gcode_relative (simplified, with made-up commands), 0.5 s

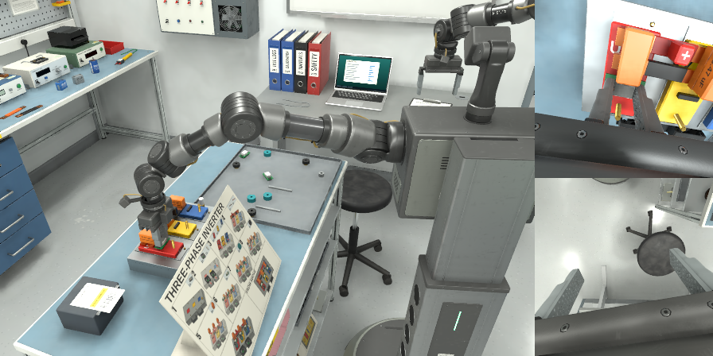R 456 -2 347, 0 0 -100, 0 100 0, 110. L -95 858 96, -1 1 -100, 98 -22 -1, 25. Base. Camera -999 424 928, 83 10 -55, 10 -99 -3

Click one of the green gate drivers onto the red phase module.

T2 G91 G1 X0.5 Y0.1 Z-1.8 A0.1 B-0.1 C-0.4 S36.9
